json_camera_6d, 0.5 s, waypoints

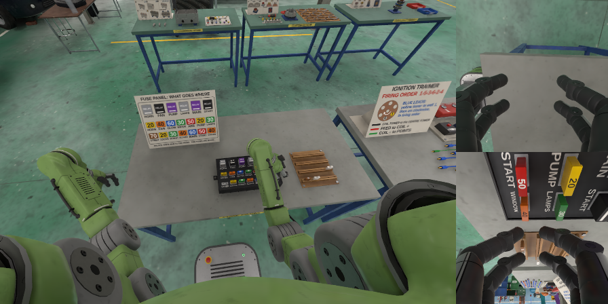R 255 91 799, 56 40 73, -13 -82 55, 18, tips 18 -17 147, 18 17 146, -18 17 147, -18 -17 146. L -505 174 711, 0 56 83, -13 -82 55, 60, tips 19 38 147, 18 -38 147, -18 -37 147, -18 38 146. Base. Head -7 56. Camera 817, 0 -56 -83
{"right": {"position": [0.255, 0.091, 0.799], "rotation": [-0.817, 0.407, 0.409, -0.133, -0.822, 0.553], "gripper": 0.018, "thumb": [0.018, -0.017, 0.147], "index": [0.018, 0.017, 0.146], "middle": [-0.018, 0.017, 0.147], "ring": [-0.018, -0.017, 0.146]}, "left": {"position": [-0.505, 0.174, 0.711], "rotation": [-0.992, 0.104, -0.071, -0.126, -0.823, 0.554], "gripper": 0.060, "thumb": [0.019, 0.038, 0.147], "index": [0.018, -0.038, 0.147], "middle": [-0.018, -0.037, 0.147], "ring": [-0.018, 0.038, 0.146]}, "base": [0.000, 0.000, 0.000], "head": [-0.121, 0.976]}

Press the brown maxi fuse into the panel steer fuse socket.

{"right": {"position": [0.407, 0.107, 0.813], "rotation": [-0.813, 0.406, 0.418, -0.124, -0.822, 0.556], "gripper": 0.019, "thumb": [0.019, -0.017, 0.146], "index": [0.018, 0.017, 0.146], "middle": [-0.018, 0.017, 0.147], "ring": [-0.018, -0.017, 0.146]}, "left": {"position": [-0.505, 0.174, 0.711], "rotation": [-0.992, 0.103, -0.072, -0.126, -0.823, 0.553], "gripper": 0.060, "thumb": [0.019, 0.038, 0.147], "index": [0.018, -0.038, 0.146], "middle": [-0.018, -0.037, 0.147], "ring": [-0.018, 0.038, 0.147]}, "base": [0.000, 0.000, 0.000], "head": [-0.121, 0.976]}
